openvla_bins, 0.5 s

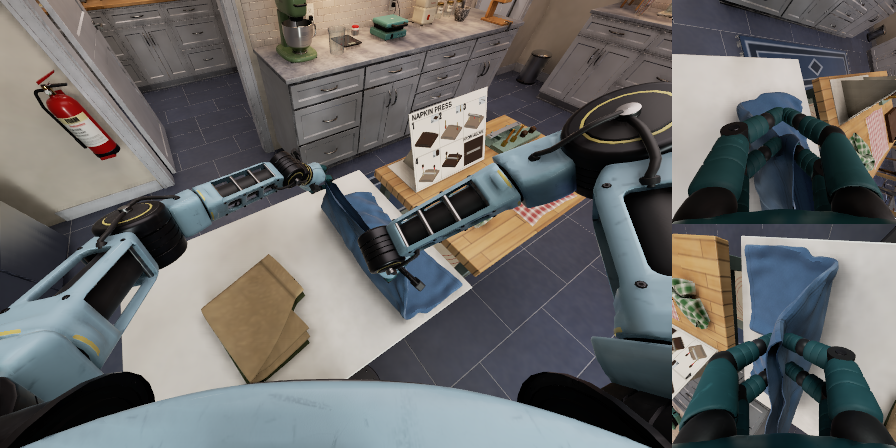R 155 104 596, 35 26 90, -67 74 4, 0, tips 18 -11 128, 19 5 127, -19 7 128, -19 -8 128. L -41 -146 754, 36 -7 93, 81 -48 -35, 0, tips 19 3 131, 19 -6 132, -19 -9 130, -19 4 131. Base. Head 0 54. Camera 759, 0 -58 -81

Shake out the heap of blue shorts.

103 152 138 128 126 129 0 128 128 128 128 128 128 128 127 127 128 128 128 102 155 140 122 127 127 0 128 128 128 128 128 128 128 128 128 128 128 128 128 128 128 128 128
